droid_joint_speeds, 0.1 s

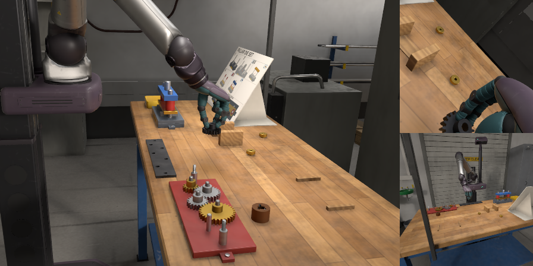R joints 75 40 44 113 17 15 -74, 466 -206 125, 0 0 -100, 97 25 0, 14, tips 15 31 124, 23 58 126, 6 60 125, -10 43 56, -22 42 51. Torso joints 761. Base. Camera 181 -1253 447, 22 92 -31, 97 -22 4

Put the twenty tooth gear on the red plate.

[0.37, 0.27, -0.09, -0.51, -0.19, 0.53, -0.29, 1.00, 0.000, 0.000, 0.000, 0.000, 0.000, 0.000, 0.000, 0.000, 0.000, 0.000, 0.000, 0.000, 0.000, 0.000, 0.000, 0.000, 0.000, 0.000, 0.00]
